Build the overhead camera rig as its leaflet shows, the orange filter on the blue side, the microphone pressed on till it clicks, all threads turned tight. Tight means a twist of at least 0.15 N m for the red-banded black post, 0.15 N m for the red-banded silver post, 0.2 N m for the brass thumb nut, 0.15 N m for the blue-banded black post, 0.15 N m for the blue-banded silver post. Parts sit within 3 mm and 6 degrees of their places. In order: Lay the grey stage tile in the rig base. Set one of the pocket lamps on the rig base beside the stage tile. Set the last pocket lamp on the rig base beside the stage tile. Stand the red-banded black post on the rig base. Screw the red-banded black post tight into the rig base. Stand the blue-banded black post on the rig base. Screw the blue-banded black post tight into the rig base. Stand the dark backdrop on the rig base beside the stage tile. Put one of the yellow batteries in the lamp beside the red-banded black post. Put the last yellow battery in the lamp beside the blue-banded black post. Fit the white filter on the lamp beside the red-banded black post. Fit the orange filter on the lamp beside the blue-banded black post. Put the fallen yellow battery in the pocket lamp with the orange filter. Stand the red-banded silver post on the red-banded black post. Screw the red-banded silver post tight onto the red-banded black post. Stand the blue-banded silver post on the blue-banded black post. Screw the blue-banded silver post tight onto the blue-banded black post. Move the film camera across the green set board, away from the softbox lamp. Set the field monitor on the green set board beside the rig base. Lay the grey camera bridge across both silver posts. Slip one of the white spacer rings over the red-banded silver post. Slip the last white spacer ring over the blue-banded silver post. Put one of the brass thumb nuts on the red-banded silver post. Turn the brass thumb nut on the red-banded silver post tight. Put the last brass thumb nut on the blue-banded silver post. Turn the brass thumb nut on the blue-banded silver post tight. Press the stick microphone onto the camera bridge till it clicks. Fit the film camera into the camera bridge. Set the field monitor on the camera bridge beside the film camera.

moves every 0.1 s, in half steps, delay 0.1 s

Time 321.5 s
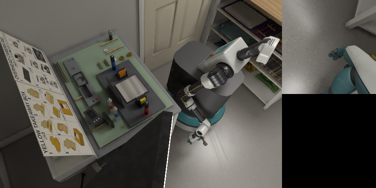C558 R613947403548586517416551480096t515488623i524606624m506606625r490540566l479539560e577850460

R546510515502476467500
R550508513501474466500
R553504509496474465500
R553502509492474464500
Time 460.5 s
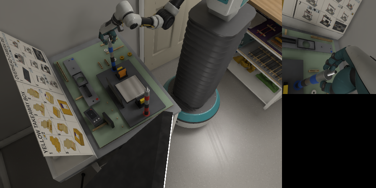C558 R448721468500600501401500487025t515524624i524563625m506566625r490541563l478540557e529714508

R504496498497378500500t500502500
R504494498497376500500t500502500
R506494499497376500500t500501500
R506494499498378499500
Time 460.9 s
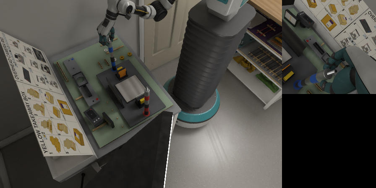C558 R448722468500600501443501418024t515526624i524563626m506566625r490541563l478540557e519713525

R506494499498382499500i499498499
R504494501497394500500t500504501i499498500m500496501r500500503l501500503
R504494501497422500500
R506494502497460500500t500504500i500499499
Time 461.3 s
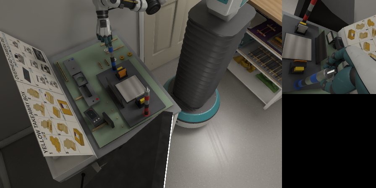C558 R448722468500600500515500401022t515528625i524565626m506565625r490541565l479539559e509701526

R506494502498502499500t500503499i500496499m500500499l500500499
R503496502500542500500t500504498i500495499r500500497l500500497
R503496502502578501500t500504498m500500499
R504496501502604501500t501507498i499494498m500497499r500500497l500500497
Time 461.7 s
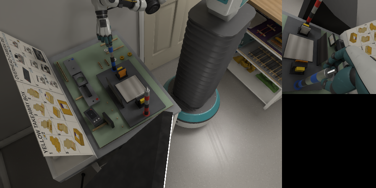C558 R448722468500600500507500400020t514529624i524564626m506564625r490541564l479539558e508700526

R503496500500618500500t502507498i498493498r500500497
R502496497498622499500t502508498l501501498
R501496498500622500500t502510498i498492498m500497499r500500497l501501498
R503496500502622501500l500501498
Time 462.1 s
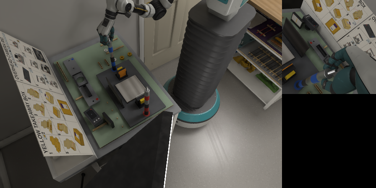C558 R448721468500600500434500425018t515530624i524563626m506563625r491541561l479540555e518712527

R503496500502622501500t503512497i499492498m500496499r499500497l500500498
R501496498502622501500l500500498
R500496500503622500500
R501496498503616500500t503511497m500498499r500501499l500501499
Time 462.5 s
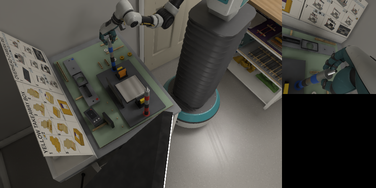C558 R448721468500600500400500499018t515529624i524562626m506562625r490540558l479541552e528715510

R501496498502602501500t503510498i499494498l500501499
R500496500502566501500t502506499i499497499m500499500
R500496500500502500500t501501500i500499500m500499500r500499500l500499500
R500496500501442498500t501499500i500502500m500502500
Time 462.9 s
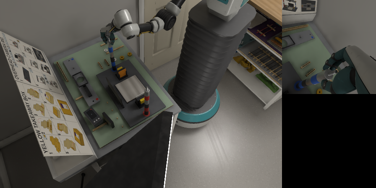C558 R448721468500600500416500554019t513528624i524562626m506562625r490541557l478541551e529706497

R502498501501402498500t501497500i500504500m500504500
R504498501500386500500i500505500m500504500
R503496502500378500500
R503496500500376500500
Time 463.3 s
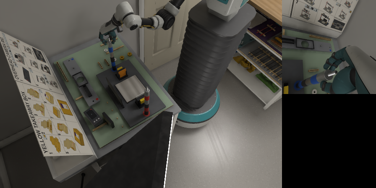C558 R448722468500600500400500492026t515525624i524566626m506566625r490540557l478540552e529713507

R504496498500376500500t500501500i500502500m500502500r500500503l501500502
R504496498500376500500r500499504l501499505
R506496499498376499500r500500507
R504494501498378499500r500501504
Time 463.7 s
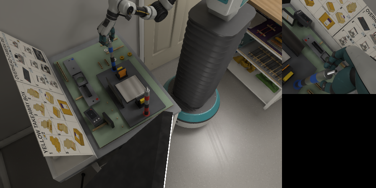C558 R448722468499600502440501420028t515525624i524568626m506568625r490539561l479540555e520713524

R504494501498382499500r500501503l500500502
R503494500496390499500t500505500i500494500m500496501r500500503l500500503
R504494498497418498500r500500502
R504494501498448499500t500502500i500498500m500498500
